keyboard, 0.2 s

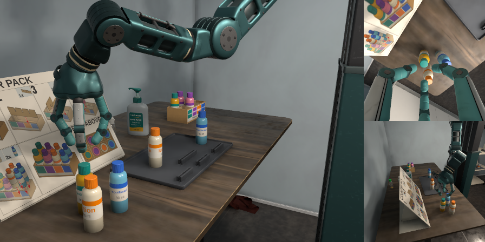R -199 234 669, 0 100 0, 95 0 -31, 38, tips 0 -27 152, 23 14 152, -24 14 153. Base. Camera 398, 0 27 96, 100 -1 0

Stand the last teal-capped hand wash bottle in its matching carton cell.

> d1 f9 w1 x1
